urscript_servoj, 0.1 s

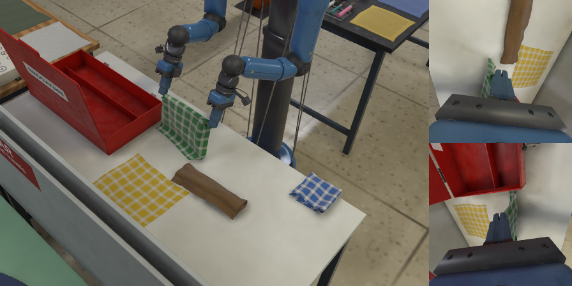R joints -16 -4 119 -7 -92 -75, 474 -127 187, 41 0 -91, -91 0 -41, 2. L joints -15 -4 120 -6 -93 -76, 475 133 188, 40 0 -91, 91 0 40, 2. Torso joints 828. Base. Camera 1357 899 1305, -53 -45 -72, -67 74 3
servoj([-0.2854, -0.0648, 2.0807, -0.1150, -1.6125, -1.3100]) # right
rq_move(249) # right
servoj([-0.2641, -0.0664, 2.0866, -0.1049, -1.6161, -1.3285]) # left
rq_move(250) # left
set_torso([0.828])
set_base([0.000, 0.000, 0.0000])

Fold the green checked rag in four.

servoj([-0.3034, -0.1294, 2.0821, -0.1221, -1.5633, -1.2902]) # right
rq_move(255) # right
servoj([-0.2780, -0.1307, 2.0878, -0.1106, -1.5674, -1.3103]) # left
rq_move(255) # left
set_base([0.000, 0.000, -0.0002])
